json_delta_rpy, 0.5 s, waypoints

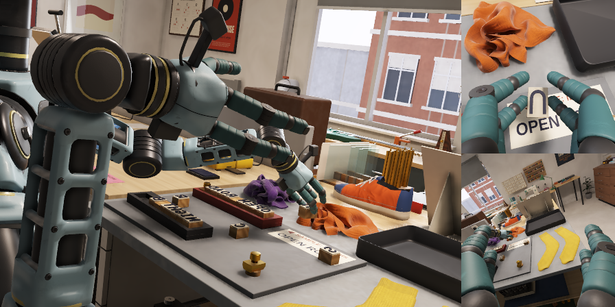R 383 -294 397, 85 51 -12, 44 -82 -38, 112, tips 19 -66 131, 19 66 131, -19 66 131, -19 -66 131. L 731 344 111, 67 22 -71, 31 -95 0, 21, tips 19 19 131, 19 -18 131, -19 -21 132, -19 20 131. Base. Camera 232 -885 458, 21 96 -19, 97 -19 13

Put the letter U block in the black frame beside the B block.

{"right": {"position": {"x": -0.1, "y": 0.2, "z": 0.1}}, "left": {"position": {"x": -7.7, "y": 0.2, "z": 1.1}, "rotation": {"roll": 0.1, "pitch": -0.3, "yaw": -30.4}, "thumb": {"thumb_x": 0.0, "thumb_y": 0.3, "thumb_z": 0.1}, "index": {"index_x": 0.0, "index_y": -0.4, "index_z": 0.4}, "middle": {"middle_x": 0.0, "middle_y": 6.5, "middle_z": -2.0}, "ring": {"ring_x": 0.0, "ring_y": -6.6, "ring_z": -2.0}}}
